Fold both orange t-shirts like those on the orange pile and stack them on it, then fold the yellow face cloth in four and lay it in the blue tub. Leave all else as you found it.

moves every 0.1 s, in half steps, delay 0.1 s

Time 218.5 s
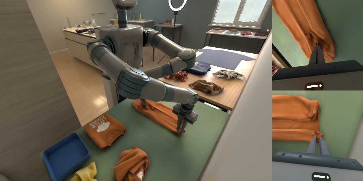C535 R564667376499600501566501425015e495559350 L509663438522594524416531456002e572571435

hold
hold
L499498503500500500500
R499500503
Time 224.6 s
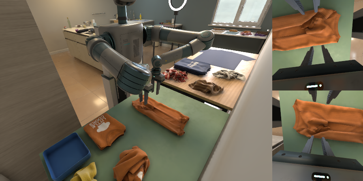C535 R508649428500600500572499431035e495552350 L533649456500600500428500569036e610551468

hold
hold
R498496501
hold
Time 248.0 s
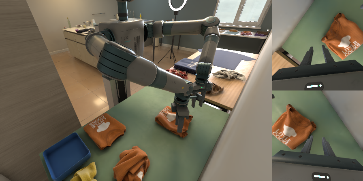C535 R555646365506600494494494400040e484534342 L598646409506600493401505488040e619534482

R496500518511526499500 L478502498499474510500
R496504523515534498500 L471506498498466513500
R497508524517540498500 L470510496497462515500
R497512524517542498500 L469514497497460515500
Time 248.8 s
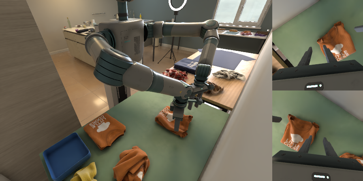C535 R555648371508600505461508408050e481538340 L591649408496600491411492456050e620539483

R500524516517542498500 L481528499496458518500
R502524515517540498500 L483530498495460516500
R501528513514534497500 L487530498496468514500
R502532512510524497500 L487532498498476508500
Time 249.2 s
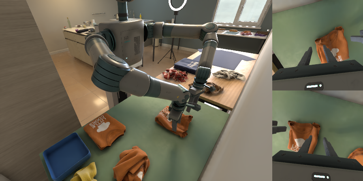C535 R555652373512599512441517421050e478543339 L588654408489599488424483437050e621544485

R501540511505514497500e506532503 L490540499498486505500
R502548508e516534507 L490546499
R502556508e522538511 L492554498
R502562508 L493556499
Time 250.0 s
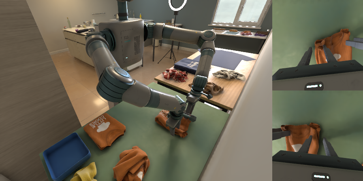C535 R556668376514598516433521429050e480554341 L586668407486598485432479429050e620555484

R499504503
hold
hold
hold
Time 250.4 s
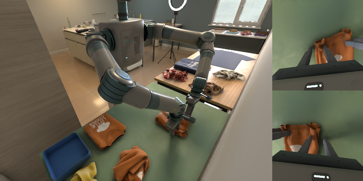C535 R556670376514598516433521429050e481555341 L586670407486598485432479429050e620556483

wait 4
R500504500 L498504501
R501508502 L498506501
R499510503
R499508503 L499502503
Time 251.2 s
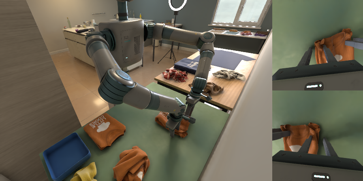C535 R556671376514598516433521429050e481556341 L586671407486598485432479429050e619557483

R499506503
R499506503
L498502501
R499504503500500500491 L500502500502500499491
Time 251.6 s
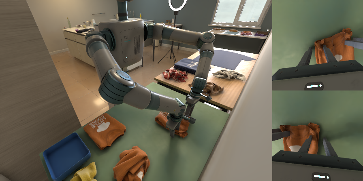C535 R556671376514598515433521429050e481556341 L586671407486598485432479430050e619557483

R500504504 L497502499
R501502506502500499482 L496502497502500499491
R502502508 L494502497
R504500507502500499491 L494502497500500500490
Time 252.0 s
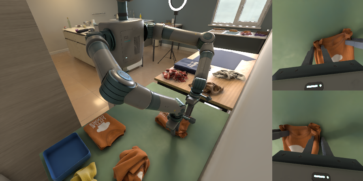C535 R557672376514598515433521429032e482557342 L585671406486598485432480430033e619557483

R505500509 L494502497
R504502507500500500490 L496502497500500500490
R504502507 L495502496
R504502507498500501493 L496504497502500499492
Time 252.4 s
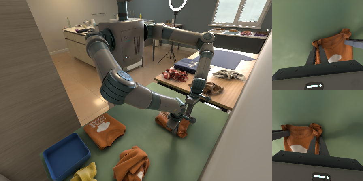C535 R558672377515598516433522429014e482557342 L584671405486598485432479430015e619557482

R504502507498500501493 L494502497502500499492
R504504507 L494504497502498499495
L495504498500498500495
R500504504500500500500
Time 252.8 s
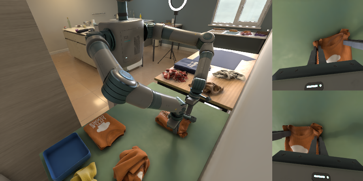C535 R558671378514598515433521429008e483557342 L584671405486598485432479429007e618557481

L498504501500500500500
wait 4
R497496504 L497498504
R496488505501500502500 L497488504503500501500
R494474506502500504500 L496476505
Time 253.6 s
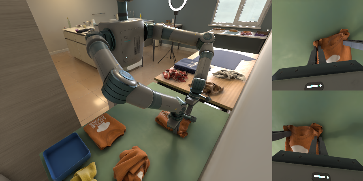C535 R559671378515598515433521429008e483557342 L583670404486598485432479429007e618557481

R494464506 L494466506504502503500
R494454506504500503500 L493458508504502503500
R492450507504498503500 L493454508503502505500
R492450507 L495452507
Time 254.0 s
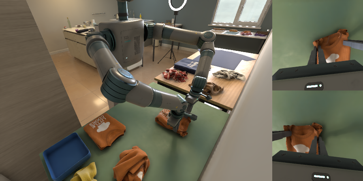C535 R558667379513598516432521429007e482554342 L583666405485598487432480429006e619555482

R493452508502498504500 L494454506503500505500
R494458506502500504500 L494462506
R496466505502500504500e502478499 L494468506504500503500
R495478503502500504500 Le499484494
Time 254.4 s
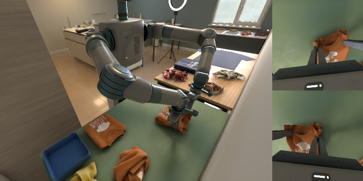C535 R557660380512598518433521429007e481550341 L582659406482598488432479429006e620551483

hold
hold
hold
hold
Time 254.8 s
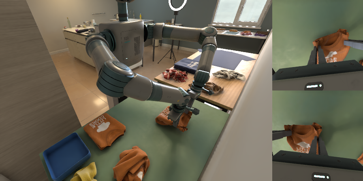C535 R557657380510598519432521429007e481548340 L582657406482598489432480429006e620549483

hold
R494486506499500498500 L494486506499500498500
R491474509495500496500 L491472509496500497500
R484456516493502492500 L484454516494498494500
R479442521490502490500 L480442522491498491500
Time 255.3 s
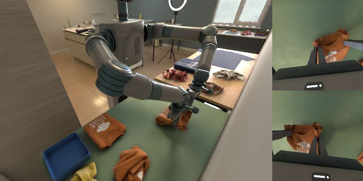C535 R556655381511598518433521429007e480547340 L581655407483598488432479429006e620547483

R475434525490504490500 L475434525490498490500
R472434527490502490500 L473432529490498490500
R470436528491502491500e478450494 L471434530491498491500
R468438529493502492500 L469436531492498493500
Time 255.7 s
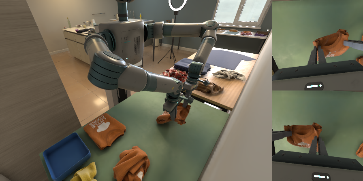C535 R552645384517598512433521429007e476540339 L577645410489598482432479430006e622540487

R466438533493502492500 L466438533493498492500
R463442536494502494500 L462440535494498494500
R461442537494502494500 L461442537494498494500
R461440537495502496500 L461442537495498496500
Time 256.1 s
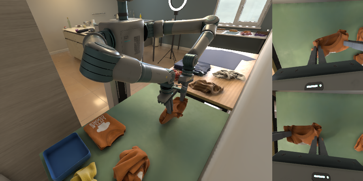C535 R547636389522597508433521429007e472533338 L572635415493597478432479430006e623533491

R465438535495502496500e485460502 L465440535495498496500e498458513
R467436532e486456503 L467438532
R470436528e487454505 L472434527
R472434524e484454504 L473434526
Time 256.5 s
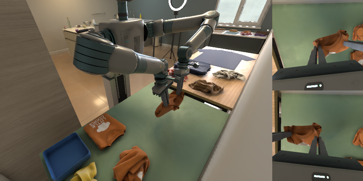C535 R542626394524597505432521429007e469526338 L567626421495597475432479429006e623526493

R478440519e483460502 L479438521
R484450516e489466504 L484450516
R490468510 L490466510
R494482506
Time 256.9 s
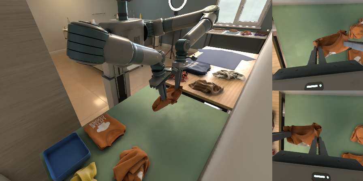C535 R538617397524597505432521429007e467520338 L564617424495597475432479429006e622519496

hold
hold
hold
hold
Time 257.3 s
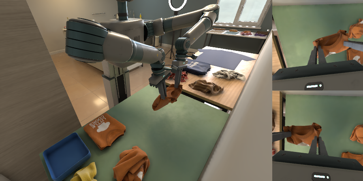C535 R538616397524597505432521429007e466518339 L563616424495597476432479429006e622518496

hold
hold
hold
B500499498
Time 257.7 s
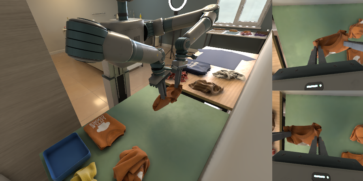C535 R538616397524597505432521429007e466518339 L563616424495597476432479429006e622518496

B498496487
B494492470
L494498501501500497500 B490488452
L490496499 B488485440
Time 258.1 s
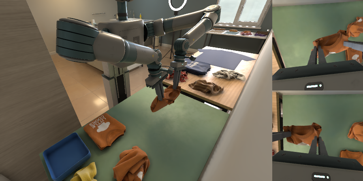C535 R531616394524597504428520433007e459518338 L558616419493597476429478433006e620518490

B488483436
R496498502 B488484439
B490487450
B494491466
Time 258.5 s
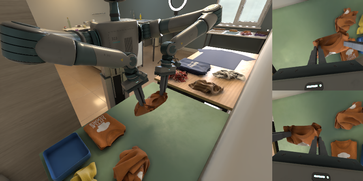C535 R503616382525597500418521447007e424518341 L533615402491597478418480447006e608517462

hold
hold
hold
hold
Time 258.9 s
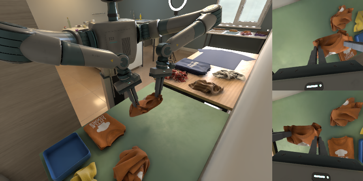C535 R497616381525597499416521450007e413518343 L529616400490597478416480450006e604517453

hold
hold
hold
hold
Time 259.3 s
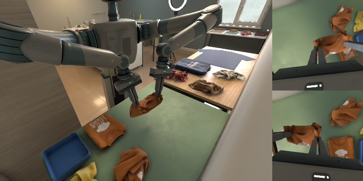C535 R497616381525597499416521450007e412518343 L528615400490597478416480450006e604517453

hold
hold
hold
R499500503 L499500503
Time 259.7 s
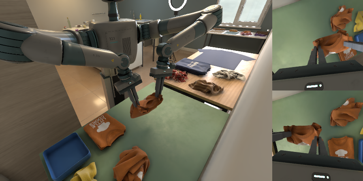C535 R497616381525597499416521450007e412518343 L529616400490597478416480450006e604517453

Re504502498 Le501502497
Re505500497 Le502500495
Re506496494 Le501496493
Re508494493 Le501494490
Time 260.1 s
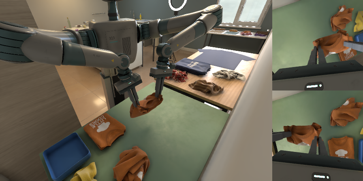C535 R497616381525597499416521450007e413518343 L529616400490597478416480450006e604517453

Re508492493 Le500494488
Re510490492 Le499492487
Re512490493 Le499490487
Re512488493 L499500503e499490487
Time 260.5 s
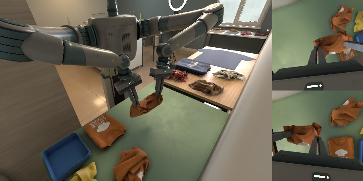C535 R497616381524597499416521450007e414517342 L529616400490597478416480450006e604516452

Re511490494 Le499490487
Re511490494 Le500492488
Re511490494 Le499490489
Re509488495 Le499490489
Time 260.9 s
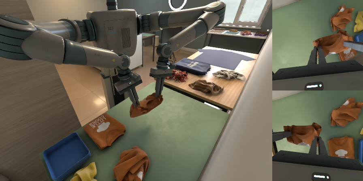C535 R497616381524597499416521450007e416515341 L529616400490597478416480450006e604514450

Re510488497 Le500490491
Re508490498 Le498492492
Re506492499 L499496503e499492494
Re504494498 Le497494495
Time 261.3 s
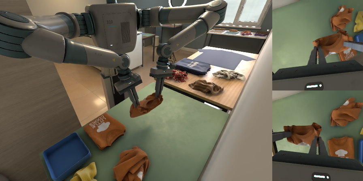C535 R497616381524597499416521450007e417513341 L529616400490597478416480450006e604512448

R499496503e502494499 Le501494497
hold
hold
hold
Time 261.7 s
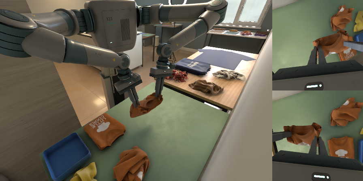C535 R497616381525597499416521450007e418512341 L529616400490597478416480450006e604511448

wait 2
R485496494500498500500 L483496498500498500500
R472496486500494500500 L465498494500494500500
R450498475500490500500 L439498488500490500500
R432498469501488502500 L419498485500488500500
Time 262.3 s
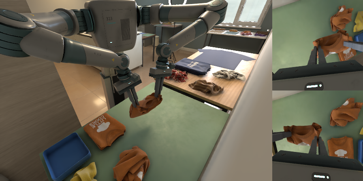C535 R496616380525597499417521449007e416511340 L527616399490597478417479449006e603512446

R422500466501486502500e400502505 L407498485501486502500e436522426
R418498468501484502500e390504508 L402500488501486502500
R416500471501484502500 L403500490501486502500
R416500476501484502500e393510518 L404500491501486502500
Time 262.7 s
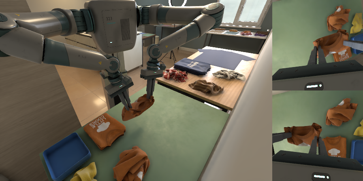C535 R485616375524597502420521443007e401511341 L514616397491597478421479443006e594515435

R415500478501486502500e392514523 L403500494501486502500
R414500481501484502500e392516528 L403500494501486502500
R413500484501484502500e397514532 L405502498501486502500
R415500487501484502500e398520535 L405502498501486502500
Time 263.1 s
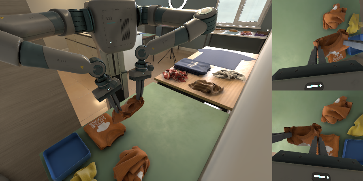C535 R472616371523597504426521437007e383513345 L499616395492597478425480437006e581520424

R415502490501486502500 L406502499501486502500
R414502493501488502500 L407502501501486502500
R412502494502490504500 L403502503
R409504496e402518554 L402502501501496502500e416520460
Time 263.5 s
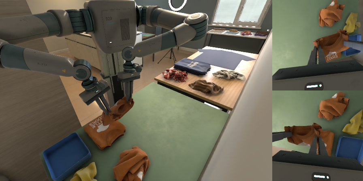C535 R458617368523597507431521431007e367515351 L483617394493597478431480431006e568524416

R403504499502498504500 L401506502502500504500e413518463
R399508503502500504500 L401506502
R400510509502500504500 L401508511502500504500
R405512518 L407512517
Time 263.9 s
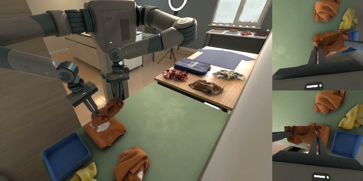C535 R443618367521597509432521429007e351518360 L468618394493598479432480429006e554527409

R413518528502498504500 L413518525502500504500e423546485
R421522535e431518565 L422522532e436572496
R434526534 L434526534e451592506
R448526531 L451526532e462596514
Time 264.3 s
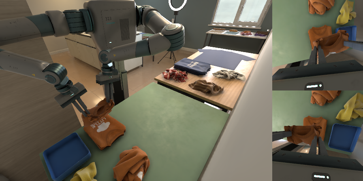C535 R428621371520598510433521429007e338519371 L453621397492598480432480429006e541534406

R469518522 L471518523e477568513
L486510512
R497502506
hold
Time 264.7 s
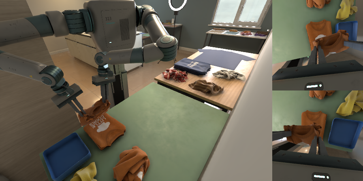C535 R421624374519598510433521429007e333521377 L447624401491598480432480429006e537546408

hold
L500498504
hold
hold
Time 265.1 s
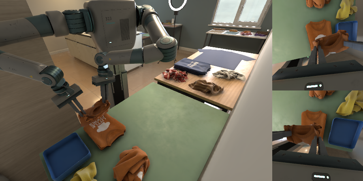C535 R421624374519598510433521429007e333521377 L447624401491598480432479429006e536546408

R502496504 L503498505
hold
hold
R502498504
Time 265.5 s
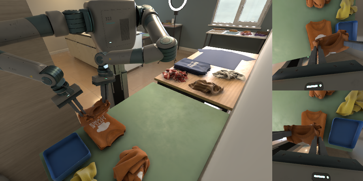C535 R421624374519598510433521429007e333521377 L447624401491598480432479429006e537547408

R502498504
hold
hold
hold
